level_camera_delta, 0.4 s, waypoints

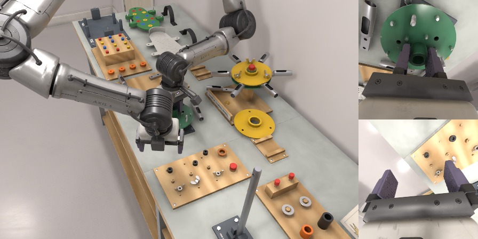R -48 621 566, 1 97 26, 100 0 -7, 94. L -21 687 790, 0 100 0, -79 0 -62, 33. Base. Camera 756, 0 68 73, 100 0 0

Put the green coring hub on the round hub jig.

R500500499500500499500 L500508500500500500468 B500500500
